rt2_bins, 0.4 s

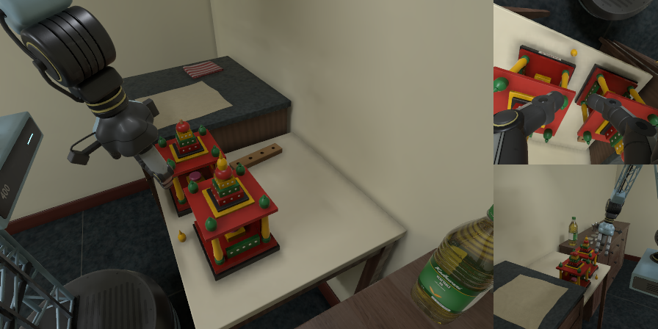R 455 -99 1000, 16 11 -98, -41 91 4, 31, tips 0 -28 176, 30 125 157, 0 26 178, -30 124 157. Base. Camera 504 -579 1364, 24 74 -63, 93 -36 -7

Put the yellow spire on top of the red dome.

0 128 128 115 127 127 130 202 128 128 128 128 128 128 128 128 128 128 128 128 128 128 128
